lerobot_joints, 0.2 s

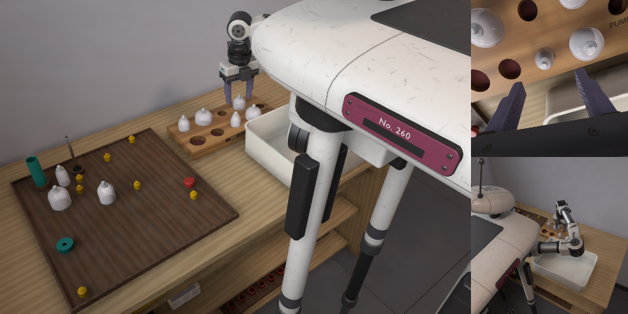R joints 75 99 -83 119 101 -92 53, 644 -105 901, 0 0 -100, -13 -99 0, 62. Torso joints 564. Base. Camera -169 538 1528, 60 -47 -64, -61 -79 1
{"j1.pos": 75.2, "j2.pos": 99.3, "j3.pos": -82.8, "j4.pos": 119.5, "j5.pos": 101.3, "j6.pos": -91.7, "j7.pos": 52.7, "grip.pos": 56, "t1.pos": 564.5, "forward.pos": 0.0, "left.pos": 0.0, "turn_left.pos": 0.0}

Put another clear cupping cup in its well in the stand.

{"j1.pos": 69.4, "j2.pos": 100.3, "j3.pos": -82.6, "j4.pos": 122.1, "j5.pos": 102.5, "j6.pos": -90.6, "j7.pos": 61.1, "grip.pos": 49, "t1.pos": 564.6, "forward.pos": -0.1, "left.pos": -0.2, "turn_left.pos": 0.0}
